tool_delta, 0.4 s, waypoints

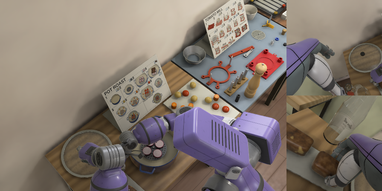R -140 1417 546, 0 100 0, -68 0 -73, 44, tips 15 16 124, 24 76 126, 6 74 126, -10 40 66. L -182 1029 452, 0 100 0, 81 0 -59, 96, tips 15 12 123, 23 -106 124, 6 -106 125, -10 -40 67. Base. Camera 2196, -1 81 58, 100 1 0

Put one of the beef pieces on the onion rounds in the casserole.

R500498482500500500482t501515498i500492499m500495498r500500495 Lt500500500i499500500m500500500r500500500 B500500500
